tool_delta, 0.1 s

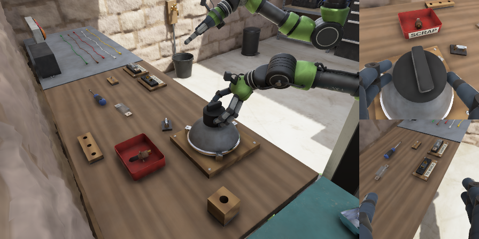R 40 306 1002, -70 65 30, 39 0 92, 126, tips 0 -75 146, 12 74 147, -12 74 147. L 88 450 637, -71 68 -15, -19 2 98, 83, tips 0 50 146, 12 -50 147, -12 -50 147. Camera 589, -4 59 80, 100 7 0

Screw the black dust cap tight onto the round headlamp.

R500500500 L500501499516500484499t500500500i500499500m500500500
